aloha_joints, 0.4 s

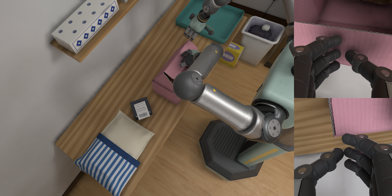R joints 133 30 -118 108 -64 15 77, 584 -129 368, 35 8 -93, -1 100 8, 0, tips 0 -8 143, 23 8 146, 0 9 146, -23 8 146. L joints 126 19 -115 125 -57 -20 99, 543 0 315, 63 -22 -75, 14 98 -16, 6, tips 0 12 145, 23 -11 146, 0 -11 147, -23 -11 146. Torso joints 754. Base. Camera 219 620 1276, 34 -29 -90, -81 -58 -12
[2.204, 0.326, -2.000, 2.180, -1.001, -0.354, 1.736, 0.04, 0.000, 0.012, 0.145, 0.023, -0.011, 0.146, 0.000, -0.011, 0.147, -0.023, -0.011, 0.146, 2.325, 0.528, -2.057, 1.878, -1.125, 0.255, 1.351, 0.00, 0.000, -0.008, 0.143, 0.023, 0.008, 0.146, 0.000, 0.009, 0.146, -0.023, 0.008, 0.146, 0.754, 0.000, 0.000, 0.000]

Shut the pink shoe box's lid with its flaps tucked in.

[2.204, 0.325, -2.000, 2.182, -1.002, -0.355, 1.738, 0.05, 0.000, 0.013, 0.145, 0.023, -0.011, 0.146, 0.000, -0.011, 0.147, -0.023, -0.011, 0.146, 2.139, 0.348, -2.104, 1.432, -1.025, 0.411, 1.152, 0.05, 0.000, -0.013, 0.145, 0.023, 0.011, 0.147, 0.000, 0.011, 0.146, -0.023, 0.011, 0.147, 0.753, 0.000, 0.000, 0.000]
